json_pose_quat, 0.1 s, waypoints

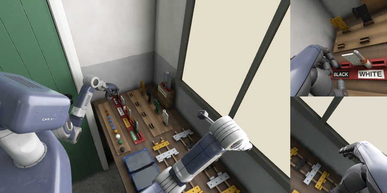R 581 -198 1171, 0 0 -100, 100 0 0, 96, tips 15 -12 123, 21 106 124, 4 106 125, -13 107 122, -28 104 102. L 441 518 974, 5 2 -100, -93 -35 -5, 16, tips 17 -25 106, 17 -69 108, 6 -44 75, -10 -41 65, -22 -39 59. Base. Camera 134 -327 1749, 42 63 -66, 83 -55 0
{"right": {"position": [0.581, -0.198, 1.171], "rotation": [0.000, 0.707, 0.707, -0.001], "gripper": 0.096, "thumb": [0.015, -0.012, 0.123], "index": [0.021, 0.106, 0.124], "middle": [0.004, 0.106, 0.125], "ring": [-0.013, 0.107, 0.122], "little": [-0.028, 0.104, 0.102]}, "left": {"position": [0.441, 0.518, 0.974], "rotation": [0.021, -0.822, 0.569, -0.015], "gripper": 0.016, "thumb": [0.017, -0.025, 0.106], "index": [0.017, -0.069, 0.108], "middle": [0.006, -0.044, 0.075], "ring": [-0.010, -0.041, 0.065], "little": [-0.022, -0.039, 0.059]}, "base": [0.000, 0.000, 0.000]}

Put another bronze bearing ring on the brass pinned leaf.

{"right": {"position": [0.582, -0.198, 1.170]}, "left": {"position": [0.402, 0.534, 0.922], "rotation": [0.021, -0.870, 0.492, -0.014], "middle": [0.006, -0.043, 0.074], "little": [-0.021, -0.039, 0.059]}}
